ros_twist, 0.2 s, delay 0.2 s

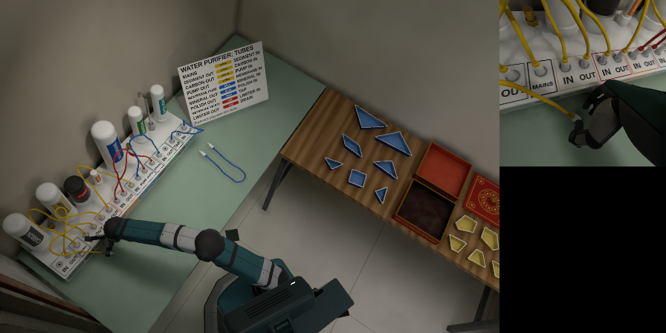R 521 453 37, -37 44 -82, 78 -33 -53, 16, tips 17 25 106, 17 69 107, 6 44 74. Base. Camera -12 351 1580, 32 -33 -89, -56 -82 11

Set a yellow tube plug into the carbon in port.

twist: {linear: {x: -0.012, y: 0.013, z: -0.031}, angular: {x: -0.01, y: 0.00, z: 0.05}}
gripper: {position: 0.016}
thumb: {thumb_x: 0.000, thumb_y: 0.000, thumb_z: 0.000}
index: {index_x: 0.000, index_y: 0.000, index_z: 0.000}
middle: {middle_x: 0.000, middle_y: 0.000, middle_z: 0.000}
cmd_vel: {linear: {x: 0.000, y: 0.000}, angular: {z: 0.00}}
